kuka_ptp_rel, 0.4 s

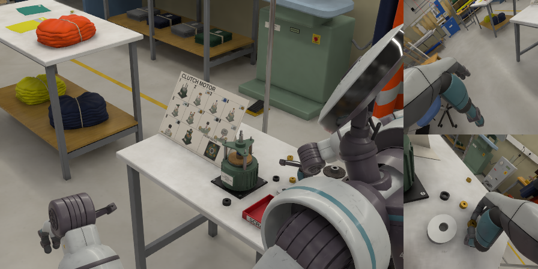R joints 88 76 -98 111 33 -75 116, 585 -532 759, -1 0 -100, 49 -87 0, 8, tips 25 37 131, 27 76 133, 9 54 89. L joints 40 39 11 121 41 -99 11, 635 436 1001, 0 0 -100, -100 0 0, 119, tips 21 13 152, 30 -130 154, 6 -130 154. Torso joints 468. Base. Camera -319 856 1924, 63 -60 -49, -69 -73 0

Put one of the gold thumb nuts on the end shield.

R: PTP_REL {A1 1.31, A2 1.68, A3 2.06, A4 2.22, A5 2.01, A6 -2.13, A7 -2.34}
R: GRIP(0.0)
R: SET_thumb({thumb_x 1.0, thumb_y 2.9, thumb_z 0.2})
R: SET_index({index_x 0.9, index_y -3.8, index_z 0.2})
R: SET_middle({middle_x 0.0, middle_y -0.2, middle_z -5.4})
L: PTP_REL {A1 0.12, A2 -0.02, A3 -0.20, A4 -0.11, A5 -0.10, A6 0.00, A7 0.03}
